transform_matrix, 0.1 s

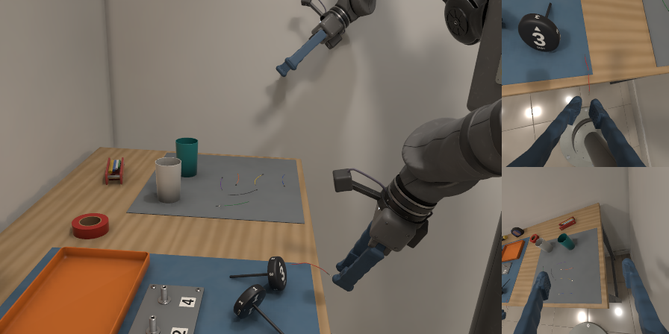R 349 -521 237, 74 7 -67, -15 -95 -28, 124. L 420 42 -1, 24 -36 -90, -57 -81 16, 14. Camera 734 589 403, -25 -90 -35, -97 25 5
right matrix: 0.655 -0.155 0.739 0.349 -0.308 -0.949 0.074 -0.521 0.690 -0.276 -0.669 0.237; gripper: 0.124
left matrix: 0.786 -0.568 0.244 0.420 -0.472 -0.807 -0.356 0.042 0.399 0.164 -0.902 -0.001; gripper: 0.014

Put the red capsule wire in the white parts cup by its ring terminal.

right matrix: 0.656 -0.156 0.739 0.349 -0.308 -0.949 0.073 -0.521 0.689 -0.275 -0.670 0.237
left matrix: 0.784 -0.566 0.256 0.421 -0.460 -0.806 -0.372 0.042 0.417 0.174 -0.892 -0.004
